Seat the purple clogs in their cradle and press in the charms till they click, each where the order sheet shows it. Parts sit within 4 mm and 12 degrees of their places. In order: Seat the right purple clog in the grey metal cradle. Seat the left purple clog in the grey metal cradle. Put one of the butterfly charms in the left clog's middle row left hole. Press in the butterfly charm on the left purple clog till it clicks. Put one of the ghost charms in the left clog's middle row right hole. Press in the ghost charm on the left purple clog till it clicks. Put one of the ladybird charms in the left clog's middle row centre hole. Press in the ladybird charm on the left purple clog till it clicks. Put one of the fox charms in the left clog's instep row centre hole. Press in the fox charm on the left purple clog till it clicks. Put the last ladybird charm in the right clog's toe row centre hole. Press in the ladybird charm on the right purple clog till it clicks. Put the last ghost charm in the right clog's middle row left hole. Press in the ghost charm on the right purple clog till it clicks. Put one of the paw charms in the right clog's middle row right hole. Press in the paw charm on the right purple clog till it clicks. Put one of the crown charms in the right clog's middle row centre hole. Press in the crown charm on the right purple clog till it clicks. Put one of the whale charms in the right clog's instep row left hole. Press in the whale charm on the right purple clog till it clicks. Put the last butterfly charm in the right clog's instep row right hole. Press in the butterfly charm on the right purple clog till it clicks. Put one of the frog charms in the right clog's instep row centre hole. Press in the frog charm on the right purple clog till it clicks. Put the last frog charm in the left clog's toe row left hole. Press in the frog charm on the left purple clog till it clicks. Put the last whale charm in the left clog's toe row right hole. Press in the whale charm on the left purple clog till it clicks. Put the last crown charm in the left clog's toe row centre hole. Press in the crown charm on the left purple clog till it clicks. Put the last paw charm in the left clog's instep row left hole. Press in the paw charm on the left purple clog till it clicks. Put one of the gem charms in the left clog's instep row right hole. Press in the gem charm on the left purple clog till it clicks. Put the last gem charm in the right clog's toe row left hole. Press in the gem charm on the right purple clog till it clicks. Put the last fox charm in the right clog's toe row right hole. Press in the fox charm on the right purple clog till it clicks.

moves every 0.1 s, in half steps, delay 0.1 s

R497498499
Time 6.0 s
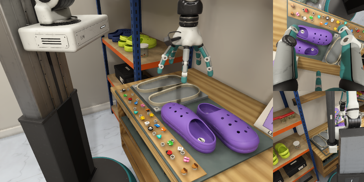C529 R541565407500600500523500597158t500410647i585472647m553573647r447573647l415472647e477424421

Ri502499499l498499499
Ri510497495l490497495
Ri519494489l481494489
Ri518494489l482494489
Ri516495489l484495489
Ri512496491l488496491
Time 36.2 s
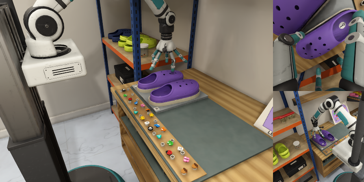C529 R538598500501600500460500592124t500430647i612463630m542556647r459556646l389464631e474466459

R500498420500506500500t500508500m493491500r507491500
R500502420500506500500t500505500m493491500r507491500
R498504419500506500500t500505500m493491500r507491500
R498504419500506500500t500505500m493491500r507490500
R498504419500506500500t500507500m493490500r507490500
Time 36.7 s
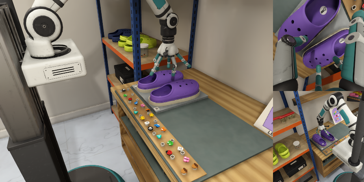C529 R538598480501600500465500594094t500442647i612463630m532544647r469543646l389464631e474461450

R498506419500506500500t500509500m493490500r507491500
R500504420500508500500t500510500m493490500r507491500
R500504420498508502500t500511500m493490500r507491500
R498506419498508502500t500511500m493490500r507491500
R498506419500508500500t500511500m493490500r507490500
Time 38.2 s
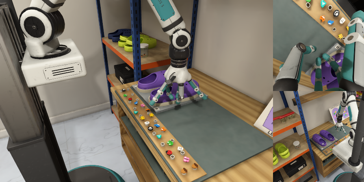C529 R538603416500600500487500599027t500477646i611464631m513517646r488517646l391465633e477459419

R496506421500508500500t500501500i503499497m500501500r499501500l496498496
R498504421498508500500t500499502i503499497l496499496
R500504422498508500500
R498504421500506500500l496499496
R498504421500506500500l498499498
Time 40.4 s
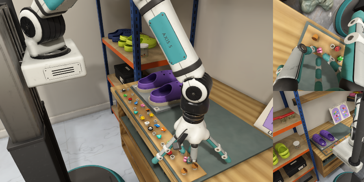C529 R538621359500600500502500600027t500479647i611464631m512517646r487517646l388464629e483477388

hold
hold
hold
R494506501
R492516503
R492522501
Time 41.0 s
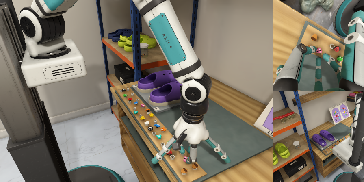C529 R537622359500600500502500600027t500479647i611464631m512517646r487517646l388464629e484477388

R496522502
R496514502
hold
hold
Rt500502500m500499501r500500501
Rt500505500m498497501r503497501
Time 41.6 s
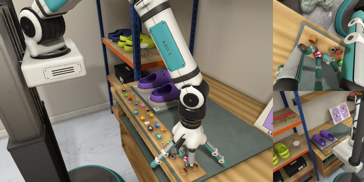C529 R537626359500600500502500600027t500479647i611464631m512517646r487518646l388464629e485480387

Rt500505500m497496500r505494500
Rt500506500m496495500r504495500
Rt500505500m496495500r504495500
Rt500503498i501500499m499498498r501498498
R498496500t500504497i499500501m498497497r502496497l504501504
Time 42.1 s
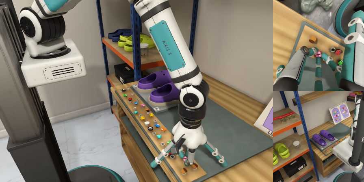C529 R537626359500600500502500600017t500484648i611464631m510513648r490514648l388464629e485480387

R498484500i497501503m498498497l506502505
R500466504500502500500i496501503r502497498l506502505
R497446526500508500500i496501503l505501504
R497434552500516500500l506502504
R498440580500526500500i496502503m499498499
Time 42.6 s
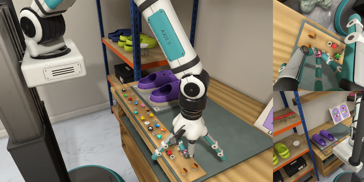C529 R537618363500600500506500600016t500484647i606465635m510513646r490514647l394466635e483475389

R498458600500534500500i495502504l504502503
R497472610500538500500
R497478612502542500500i496501502l502500501
R497480610502546500500
R497480608502548500500
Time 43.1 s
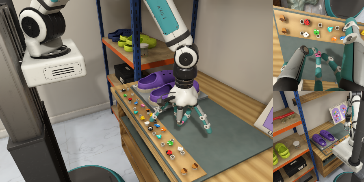C529 R537608393500600500544500590016t500484647i600468639m510513646r490514647l400467639e479462408

R497482606502550500500
R499482604500552500500
R498482604500554500500
R498480602500554498500
R498482602500554498500
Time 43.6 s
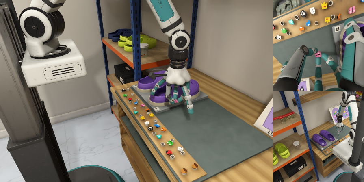C529 R537604419500600499578501563016t500484647i600468639m510513646r490514647l401467639e477459420

R498482602496554498500
R498482598492554497500
R499482594488552495500
R499484592487550493500
R499484592485550492500
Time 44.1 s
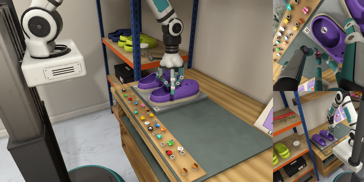C529 R537599446502600491598500518016t500484647i600468639m510513646r490514647l401467639e474457435

R499484594483550490500
R498484598483550486500i500500501m498499499r503497498
R498482602483550484500
R498482604483548484500
R499482604485546484500
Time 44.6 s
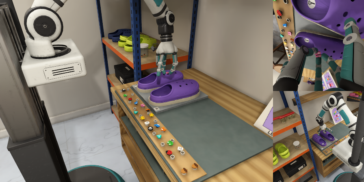C529 R537595473505596473596488473017t500484647i600467639m510514646r490514647l401467639e472461453

R499482606490544483500i500500499
R499482608492542483500
R499486608494538483500
R498506596497532486500
R500532576501528488500
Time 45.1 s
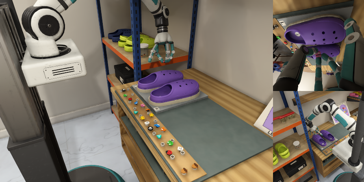C529 R537591503506592462576470441017t500484647i600468639m510514646r491514647l401467639e471472470

R502544544501518492500
R501540510
R499524494
R499508494502500500500
hold
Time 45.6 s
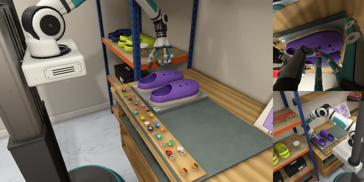C529 R537600511506592461567467434017t500484647i600467639m510514646r491514647l401467639e473482478

hold
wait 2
R500498496
R499498492
hold
hold
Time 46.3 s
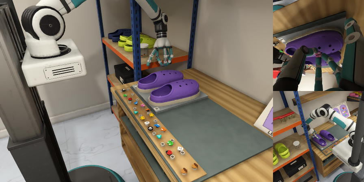C529 R537600510506592461567468433017t500484647i600467639m510514646r491514647l401467639e474482477

hold
R502504498
R504512496502500498500
R505520494502498498500
R503524490502498498500
R503520490502498498500
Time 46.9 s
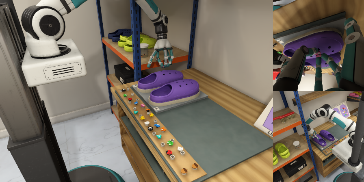C529 R538604510507592462568468434017t500484647i600467639m510514646r491514647l401467639e475484478

R501512492
hold
hold
hold
R500500498
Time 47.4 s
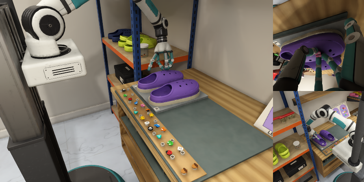C529 R538606509508592463568468434017t500484647i600467639m510514646r491514647l401467639e475485478

hold
R498500496
R498500496i499500501m499498500r502496498
hold
hold
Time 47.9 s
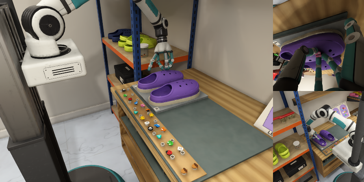C529 R538606509508592463568468434017t500484647i600467639m510514646r490514647l401467639e475485478

hold
R498498498
hold
hold
hold
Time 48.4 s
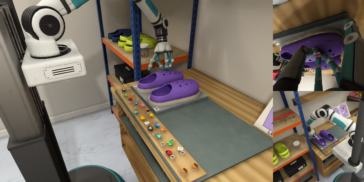C529 R538606509508592463568468434016t500484647i599468639m509514647r490513647l401467639e475485478

Rt500502499m500499499r501498499
Rt500501500m499500500r500499500
Rt500499500m500501500r500501500
Rm501501500r499501500
Rt500499500m501501500
Rt500498500m501502500r499501500
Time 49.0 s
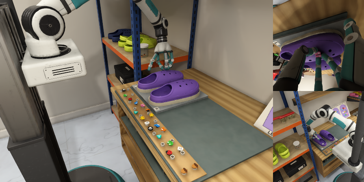C529 R538606509508592463568468434019t500483647i599468639m510514647r489515647l401467639e475485478

Rt500496500m503504500r497504500
hold
Ri502499498m502502500r499502500l498499499
Ri508498495l492498495
Ri509497493l491497493
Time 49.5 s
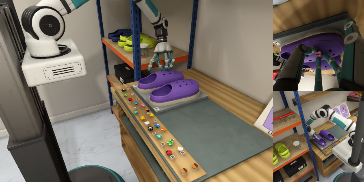C529 R538607509508592463568468434027t500479647i599467639m513518647r487518647l400467639e475485478

Ri509497493l491498493
Ri506498495l494498495
Ri505499496l496499496
Rl498499498
Ri501500499
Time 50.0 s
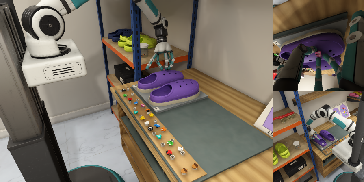C529 R538606509508592463568468434027t500479647i612464630m513518647r487518647l389464630e475485478

hold
R498498498500504500500t500504500m498497500r502497500
R498498496498512498500t500506500m497496500r503496500
R500498496498514496500m497496500r503495500
Rt500504500m497495500r503495500
Rt500503499i499500501m499498499r502498499
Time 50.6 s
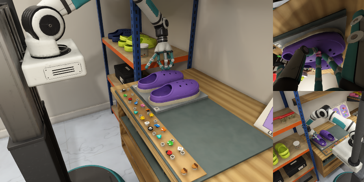C529 R539606509507592461562466430018t500484647i613464629m510515647r489514647l387463629e475486478

Rt500503498i496501503m499498498r502498498l504502504
Ri495501505l505502505
Ri495502505l506502505
Ri495502504l504501503
R498498498500492504500i498501502r501498499
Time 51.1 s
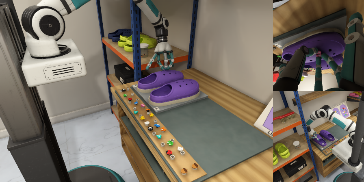C529 R539606509507592461562466430017t500485647i608465634m510514646r490514647l393465634e475486478

R498498498499476510500i500500499l502501502
R498498498499472512500
hold
Rm498499500l501500500
Rl499499499
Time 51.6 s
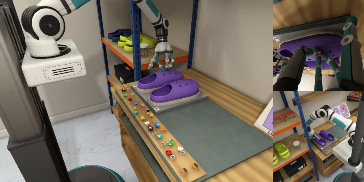C529 R538606509506592462574470440017t500485647i603467637m510514646r490514647l395466636e475486478

Rl499500499
Rt500501499i502499498m499500499r501499499
Rt500499500i501500500m500500499r501500500l501501501
Rm501500500r500501500
Rt500499500m501501500r499501500l501500501
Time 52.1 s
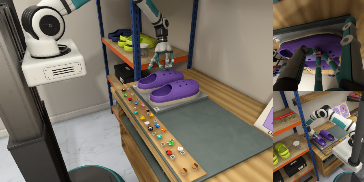C529 R538606509506592462574470440018t500484647i603467638m510514646r490514647l395466636e475486478

Rt500499500r499501500
Rt500499500m501502500r499501500
Rt500496500i502499499m502503500r498503500l498499499
Ri505498496r498502500l495498496
Ri506498495m501501500l494498495
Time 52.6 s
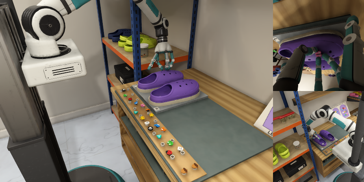C529 R538607509506592462574470440024t500481647i605466636m512516646r488516647l394466636e475486478

Rl496499497
Ri504498496l496499496
Ri503499497l497499497
Ri503499497
Ri504499496
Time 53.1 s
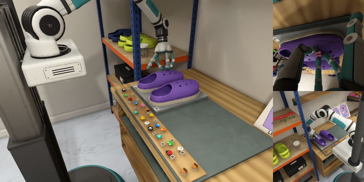C529 R538607509506592462574470440026t500479647i610464632m513517646r487517647l388464630e475486478

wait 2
R502484500
R504472498
R511476489
R516488480
R514500481
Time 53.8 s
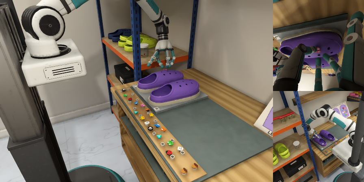C529 R540603509506592462574470440026t500479647i610464631m513517646r487517647l388464630e475484477

R505508488
R499512492
R499516490
R499520486t500498501
R499520486t500497502
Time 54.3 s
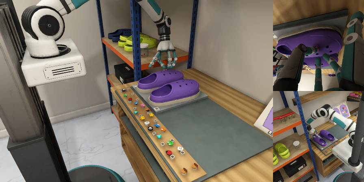C529 R541604507506592462574470440024t500482645i610464631m513517646r487517647l388464630e477485476

R501520486t500495503
Rt500493504
Rt500492505
Rt500491505
R502516484t500494504i502499498r501500500
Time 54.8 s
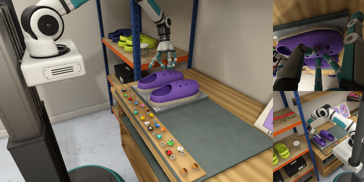C529 R541605507506593463574471439024t500483644i610464631m513517646r487517647l388464630e477485476

R501506486t500497502m499499499r502498499l501500501
R501488486496498498500i499500500m499498499l504501503
R498454480496492502500t500499501i499500501r502498499l505502504
R493426471500486504500i498501501m499499500l505502504
R492438437503480506500t500499501i504499496m500501501r499501500l496499497
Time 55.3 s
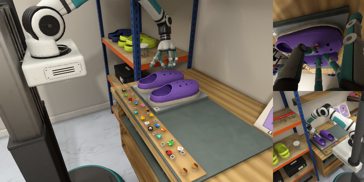C529 R542601504506592461576471441023t500480646i608465633m512516646r489516646l391465633e476482474

R492470401505474511500
R493498385509470513500i505498496
R495514385515468514500
R496520385519466514500
R495520387521464514500
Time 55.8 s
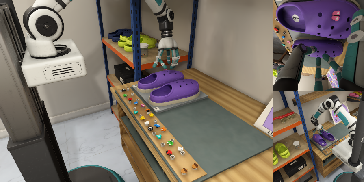C529 R540594481506595470590482461025t500479647i613463629m512517646r488516646l387464629e473465459

R495520387521462512500
R495520389523462510500
R495520391521462508500
R495518393517460508500
R495520393514458505500
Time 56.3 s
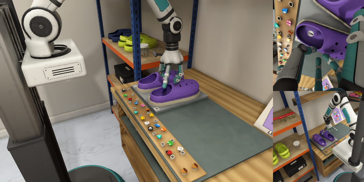C529 R539600451502600492600497492025t500479647i613463629m512517646r488517646l387464629e475459439

R495520391510456503500
R493520389504456502500
R493520389500458500500
R493522389500460500500
R493522387500460500500
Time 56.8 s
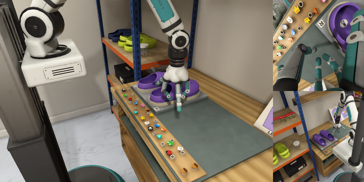C529 R538606422500600500595500531025t500479647i613463629m512517646r488517646l387464629e479460422

R493522387498462500500
R493520387498464500500
R493520387498466500500
R494522385498470500500
R495526393498476500500
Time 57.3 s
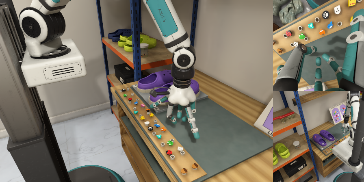C529 R536612391500600501579500562025t500479647i613463629m512517646r488517646l387464629e481465406

R496526405498482500500
R496526437498490498500
R495524469
R495514489
R498502498500500500500
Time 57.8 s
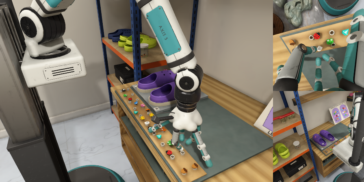C529 R536620370500600500569500572025t500479647i613463629m512517646r488517646l387464629e483473393

hold
R498498502
hold
hold
R498498504
hold
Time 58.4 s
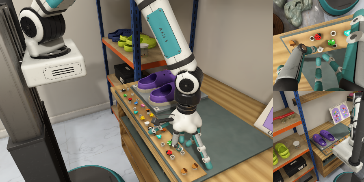C529 R536620370500600500569500572025t500479647i613463629m512517646r488517646l387464629e483473393

R498498504
hold
hold
hold
R494508501500498500500
R491518505
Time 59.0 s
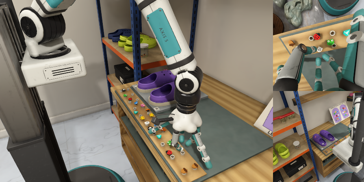C529 R536621370500600500569500572025t500479647i613463629m512517646r488517646l387464629e484474393

R494522503
R496520502
R496512500
hold
R498498502
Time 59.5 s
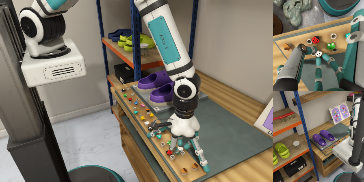C529 R535626371500600500569500573025t500479647i613463629m512517646r488517646l387464629e485477392

hold
Rt500502500m499499500r500499500
R498498500t500505500m497496500r502497500
Rt500505500
Rt500505500m497496500r503497500
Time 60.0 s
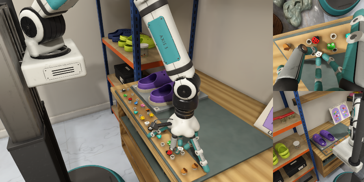C529 R535626371500600500569500573022t500481647i613463629m511516647r488516646l387464629e485477393

Rt500505500m497496500r503497500
Rt500501500m500499500r503496500
Rt500502498m499498498r501499499
Rt500505497i497501503m497496497r501498498l502501502
R498496502i495502505l504501504
